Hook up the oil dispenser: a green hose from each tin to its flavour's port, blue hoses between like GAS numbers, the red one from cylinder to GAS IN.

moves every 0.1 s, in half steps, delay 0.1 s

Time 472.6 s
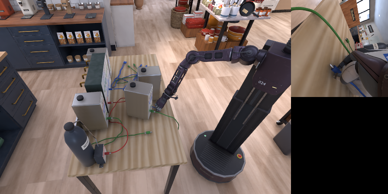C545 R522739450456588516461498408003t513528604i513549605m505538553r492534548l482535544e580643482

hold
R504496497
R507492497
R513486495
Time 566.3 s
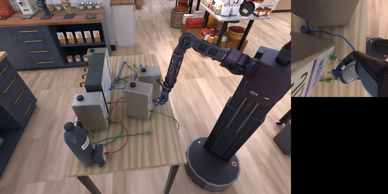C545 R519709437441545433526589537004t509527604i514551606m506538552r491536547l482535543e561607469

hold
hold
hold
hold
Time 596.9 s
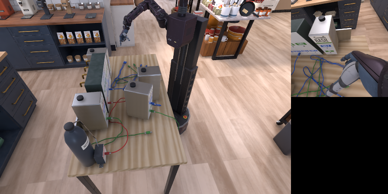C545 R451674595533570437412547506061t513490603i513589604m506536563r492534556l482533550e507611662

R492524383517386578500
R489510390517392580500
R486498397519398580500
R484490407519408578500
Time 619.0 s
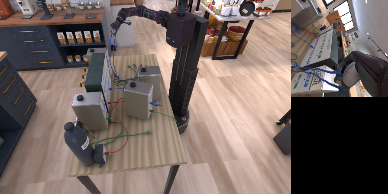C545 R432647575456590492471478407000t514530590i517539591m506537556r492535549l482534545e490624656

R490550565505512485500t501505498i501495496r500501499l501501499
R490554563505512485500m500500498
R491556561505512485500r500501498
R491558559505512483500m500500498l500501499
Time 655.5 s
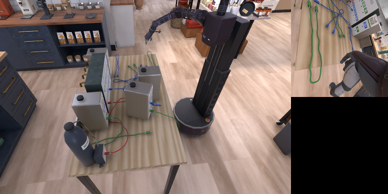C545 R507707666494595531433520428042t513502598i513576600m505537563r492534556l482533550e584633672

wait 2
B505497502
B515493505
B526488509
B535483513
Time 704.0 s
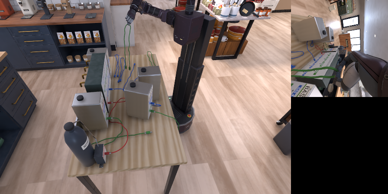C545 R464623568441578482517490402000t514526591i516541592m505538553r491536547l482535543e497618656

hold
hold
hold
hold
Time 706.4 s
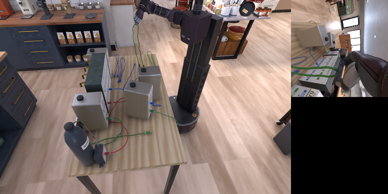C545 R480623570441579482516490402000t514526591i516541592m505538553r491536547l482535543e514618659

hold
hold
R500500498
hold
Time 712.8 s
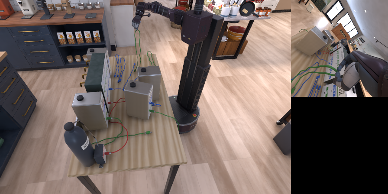C545 R480641584476596483479478405000t514526591i516541592m505538553r491536547l482535543e525620669

R505542568509526494500
R505546568509526494500
R504548564509526494500
R504552562507526495500e550496525
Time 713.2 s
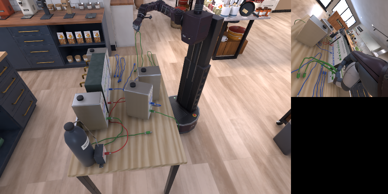C545 R480650598478597493461484409000t514526591i516541592m505538553r491536547l482535543e536619676

R503552558507526495500
R503554558507528495500
R503556558509528492500
R503558557507526493500
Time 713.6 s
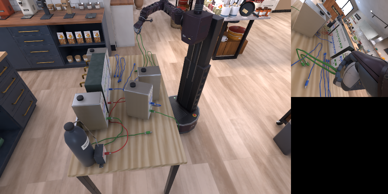C545 R481661611481598501444490418000t514526591i516541592m505538553r491536547l482535543e545617680

R502558555507526493500
R503560557507526495500
R503560557507526495500
R502560555505522495500e511504502
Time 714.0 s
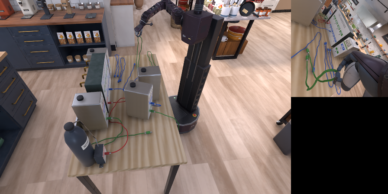C545 R482673624487599508429497430000t514526591i516541592m505538553r491536547l482535543e550615682

R502560553505516495500e509508502
R502562555
R504562554504502501500
R504562552503496506500
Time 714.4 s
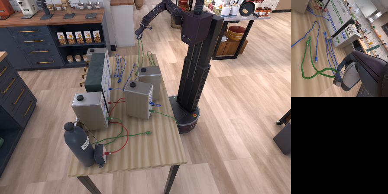C545 R482686635491599512421501438000t514526591i516541592m505538553r491536547l482535543e552616682

R504562550503490507500
R504566552503486507500
R504566550503486507500
R504566552503486507500
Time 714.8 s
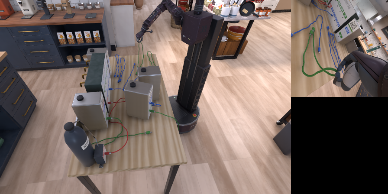C545 R483699647487598514425499434000t514526591i516541592m505538553r491536547l482535543e552615682

R504564550503486507500
R504564550503486507500
R505564548502486508500
R504560544502486508500
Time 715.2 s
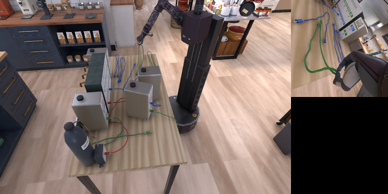C545 R483712658480597514432497427000t514526591i516541592m505538553r491536547l482535543e541614678

R504556542502486508500
R503552538503488507500
R504550534503490507500
R504546532503492506500
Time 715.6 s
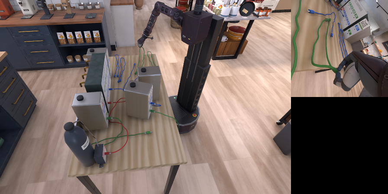C545 R484724667474596512440494420000t514526591i516541592m505538553r491536547l482535543e534622675

R502544530503492506500
R501538528501492506500
R502532522501492504500
R503524516502494502500
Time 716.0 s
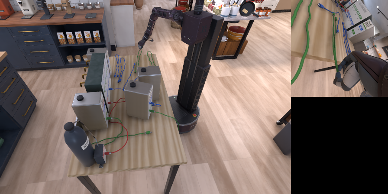C545 R484733674469594511446492416000t514526591i516541592m505538553r491536547l482535543e528633670

R502516510502496502500
R501508504
hold
hold
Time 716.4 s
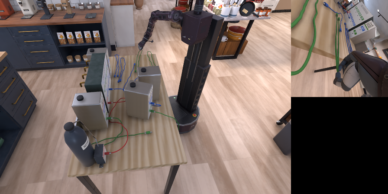C545 R484737676467594511448492415000t514526591i516541592m505538553r491536547l482535543e526638668

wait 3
R500498498
hold
R500498498
R500498498
hold
hold
Rt501505499i501496497m500500501r500500501l500500501
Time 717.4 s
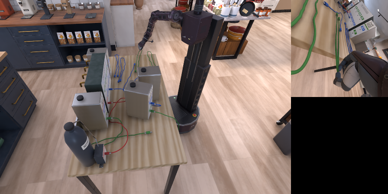C545 R484737677467594511448492415000t514526591i516541592m505538553r491536547l482535543e526638668

Rt500494505i498511505m500500503r500500503l501498502
Rt500483508i497529508m500499507r500498507l501499504
Rt499479507i496535507m500501506r500499505l501498506
Rt499481504m500500505r500499502
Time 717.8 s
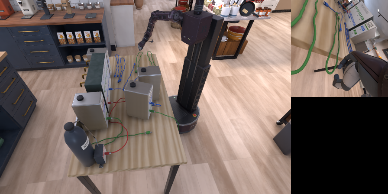C545 R484737677468594511448492415017t514517597i514558599m505537557r492534551l482534545e526638668

Rt499489501m500500504r500500502
R502490498
R502478498l500500501
R503462495t500499500r500500502
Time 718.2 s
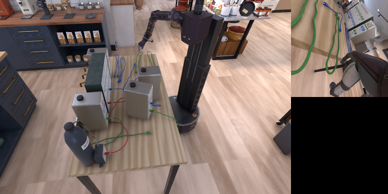C545 R484736677468594511448492415041t512503599i512577599m505537562r492534554l482533549e526638668

R503448493
R502438487500498498500
R498436480
R495438473500498498500
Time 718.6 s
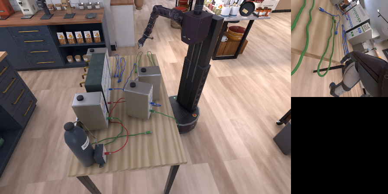C545 R484726675468594511449493414042t513502599i512577599m505537562r492534555l482533550e530628673

R492442467500498498500e523452512
R491446463500498498500e518454507
R490446459501498496500
R491452461
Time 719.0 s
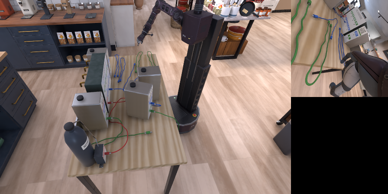C545 R483714669469595511450494414042t513502599i512577599m505537562r492534555l482533550e536617676

R494462469500498498500
R496476480
hold
hold
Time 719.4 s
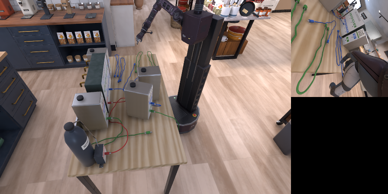C545 R481707664471595511450495413042t513502599i512577599m505537562r492534555l482533550e539610676

hold
B504499500
B516498500
B532496500
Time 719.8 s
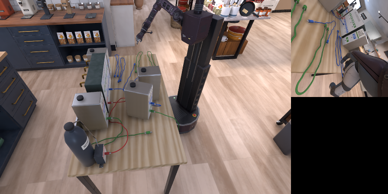C545 R481707664470595511450494413042t513502599i512577599m505537562r492534555l482533550e538610676

R492502491 B544494500
B550493501
B547494501
B539495500
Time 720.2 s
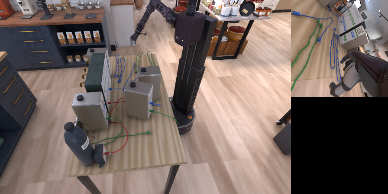C545 R462708654471595511451495413042t513502599i512577599m505537562r492534555l482533550e523610668

B523497500
hold
hold
hold
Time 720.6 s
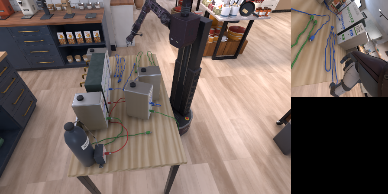C545 R455708650471595511450495413042t513502599i512577599m505537562r492534555l482533550e513610663

hold
hold
hold
hold
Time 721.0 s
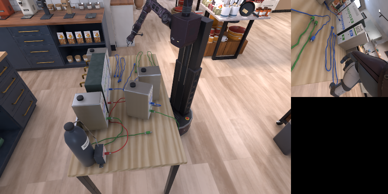C545 R456707651471595511451494413042t513502599i512577599m505537562r492534555l482533550e513610663

hold
R502498489t500502498i500496496
R502500477500498498500t501512492i501488492
R501500461i501488493
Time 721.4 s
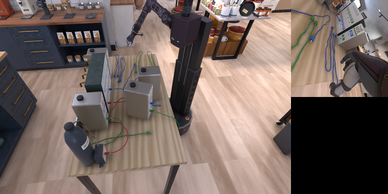C545 R456707650470595510451494413040t513503598i513574598m505537562r492534555l482533550e513610663

R500500449499498496500t501510494i501490496
R499500433499496496500t501508498i501494499
R503502418499496494500t500504499i500495499
R502500402497496493500i500495500
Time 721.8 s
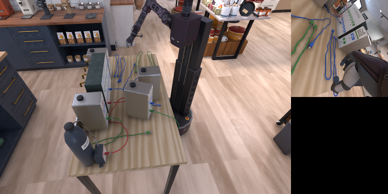C545 R456708639473596509453495412020t514516591i514562592m505537562r492534555l482533550e513610663

R501500390497494493500
R502502382497494493500t500501500i500497500
R501502376498494492500t500503500
R503502375498492490500t501503500
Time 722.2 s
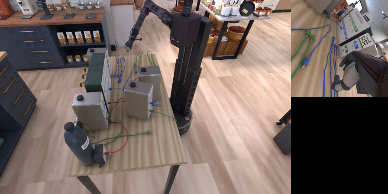C545 R456708616478597506455496411017t514518591i514557592m505537562r492534555l482533550e509614662

R503502375498492490500t500500499i500498499
R504504373496492491500t501503499i501496499m500500498r500500498l500500499
R502502373497494493500t500500499i500499500m500499500r500499500l500501500
R501506376498494492500t500503499i500498499m500500499r500500499l500500499
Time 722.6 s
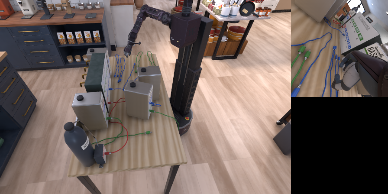C545 R457709591484599504460497408013t514521590i515555591m506537561r492534555l482533550e501624657

R497510376498494492500t500501501i499502501m500500501r500500501l500500501
R493516377498492492500
R489520380499492494500
R487524380499492494500i500501500
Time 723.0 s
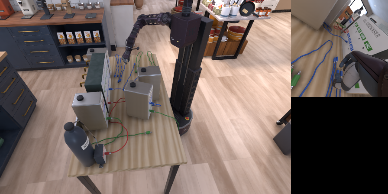C545 R456712566490599503464499407012t514522591i514556592m506537562r492534555l482533550e492642646

R485528381497492494500
R484532383497492496500
R482536385499494496500
R481536390499494496500
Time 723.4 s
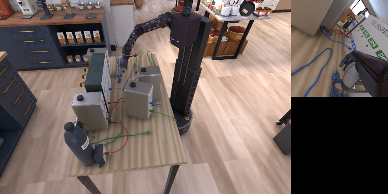C545 R452718542494600501470499405012t514522591i514557592m506537562r492534555l482533550e485656626

R479536392499494496500
R482532404499494496500
R486528417500494498500
R487524433498496500500
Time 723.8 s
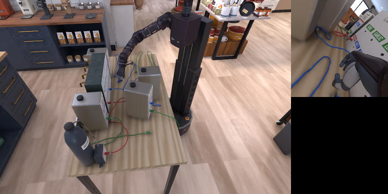C545 R448725521499600501474501403012t514522591i514557592m506537562r492534555l482533550e482663603

R490518447498498500500
R493512463500498500500
R497508474500498500500
R499504486
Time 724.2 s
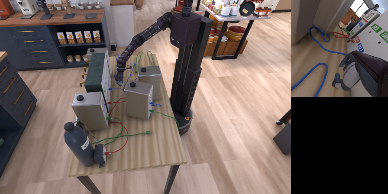C545 R446729511500600500477500403012t514522591i514557592m506537562r492534555l482533550e483665589

hold
hold
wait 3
R504500501
hold
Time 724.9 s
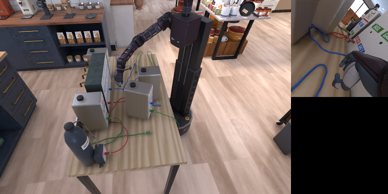C545 R446729510500600500477500403012t514522591i514557592m506537562r492534555l482533550e484665586

hold
hold
R509508494500502500500
R516518489500504500500
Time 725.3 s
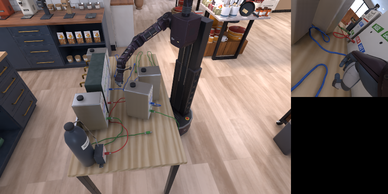C545 R446729510500600500476500403012t514522591i514557592m506537562r492534555l482533550e484665587

R523530481500506500500
R526536477500506500500
R526540479500506500500
R521538484
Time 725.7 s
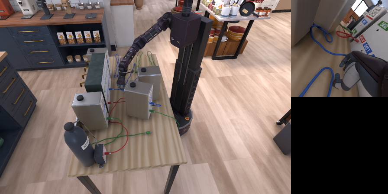C545 R450736506500600500473500404012t514522591i514557592m506537562r492534555l482533550e486668583

R513536491
R506530497
R502522500
R502514500
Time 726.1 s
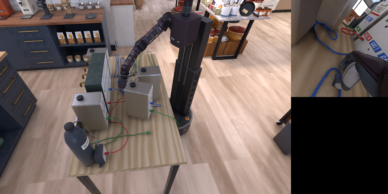C545 R452743505500600500472500404012t514522591i514557592m506537562r492534555l482533550e490671579

R502508500500502500500
hold
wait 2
Rt500505500i500496501
hold
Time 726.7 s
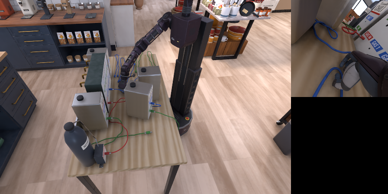C545 R452744505500600500471500404012t514523590i514556591m506537562r492534555l482533550e490672577

hold
Ri501496500
Ri501496500
Rt500498501i500496501
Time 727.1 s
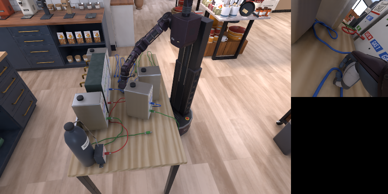C545 R452744504500600499471500404005t514527590i515553591m506537562r492534555l482533550e490672577

Rt500496501i500496501
Ri500496501
Ri500496501
Ri500496501
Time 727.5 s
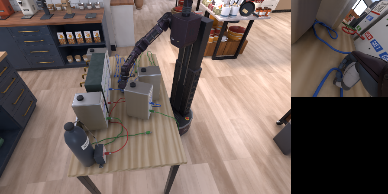C545 R452744504500600499471500404004t514526590i515548591m506537562r492534555l482533550e490672577

Ri500496500
Ri500496500
Ri500496500
hold
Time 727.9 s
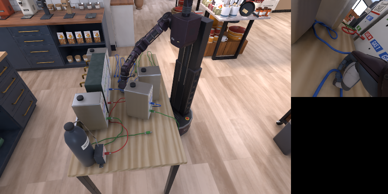C545 R452744504500600499471500404003t514525590i516543591m506537562r492534555l482533550e490672577

Ri500496499
Rt501503499i501498499l500500499
Rt501506498i501496497m500500497r500500498l501500498
hold
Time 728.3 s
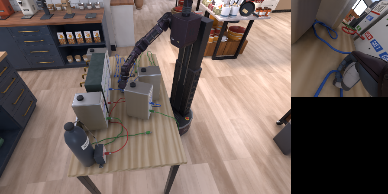C545 R452744504500600500471500404001t514525590i516541591m506537562r492534555l482533550e490672577

R504500501t501506499i501495498r500500497l501500498
R504492501m500500497l501500498e490492510
R504484501t501505498i500494497r500500498
R502478500t501506497m500500497r500500498l500500498
